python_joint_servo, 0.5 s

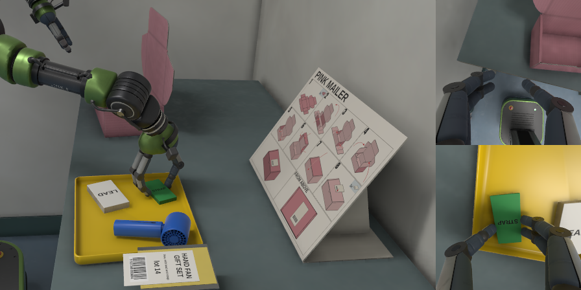R joints 30 16 66 32 -56 124, 561 -444 22, 0 0 -100, -97 -23 0, 39, tips 0 -29 145, 12 28 147, -12 28 147. L joints 17 -21 126 47 -90 68, 424 220 173, 50 0 -87, 0 -100 0, 45, tips 0 32 146, 12 -31 147, -12 -30 147. Torso joints 738. Base. Camera 312 -1374 584, 35 84 -43, 93 -35 9
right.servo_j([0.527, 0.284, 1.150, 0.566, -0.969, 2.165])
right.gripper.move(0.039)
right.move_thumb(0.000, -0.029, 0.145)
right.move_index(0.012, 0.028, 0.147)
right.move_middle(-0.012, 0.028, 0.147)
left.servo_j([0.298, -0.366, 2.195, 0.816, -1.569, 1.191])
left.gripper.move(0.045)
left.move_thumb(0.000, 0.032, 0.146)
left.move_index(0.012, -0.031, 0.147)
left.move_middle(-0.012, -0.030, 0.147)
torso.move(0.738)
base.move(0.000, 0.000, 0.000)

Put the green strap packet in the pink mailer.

right.servo_j([0.520, 0.255, 1.452, 0.499, -1.210, 2.311])
right.gripper.move(0.025)
right.move_thumb(0.000, -0.021, 0.144)
right.move_index(0.012, 0.022, 0.146)
right.move_middle(-0.012, 0.020, 0.145)
